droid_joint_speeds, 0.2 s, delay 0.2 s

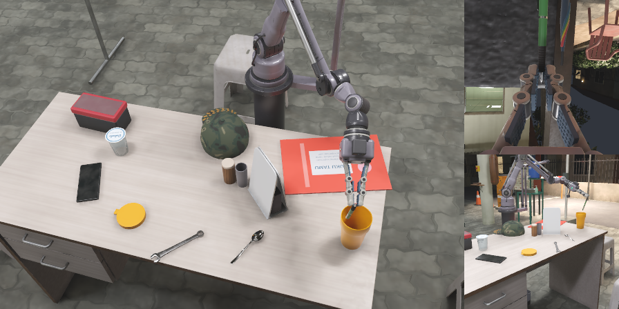R joints -43 27 129 -47 42 53, 543 355 277, 87 15 -46, -19 98 -4, 8. Camera 1238 332 1228, -61 -25 -76, -29 95 -7

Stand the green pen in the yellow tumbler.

[-0.04, 0.03, 0.07, -0.11, -0.03, 0.12, 1.00]
